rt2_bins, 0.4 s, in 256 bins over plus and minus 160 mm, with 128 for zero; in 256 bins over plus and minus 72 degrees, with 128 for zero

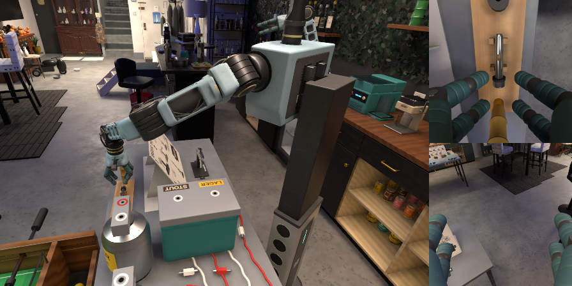R 434 -398 638, 83 44 -35, 45 -89 -7, 112, tips 19 -66 131, 19 66 131, -19 66 131, -19 -66 131. L 479 445 88, 1 0 -100, 56 83 1, 26, tips 19 22 130, 19 -20 130, -19 -20 130, -19 22 130. Base. Camera -353 790 735, 59 -65 -49, -72 -69 4

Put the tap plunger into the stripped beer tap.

0 128 128 128 128 128 128 0 128 128 128 128 128 128 128 128 128 128 128 128 128 128 126 128 128 128 182 128 133 129 128 117 130 128 117 130 128 136 130 128 128 128
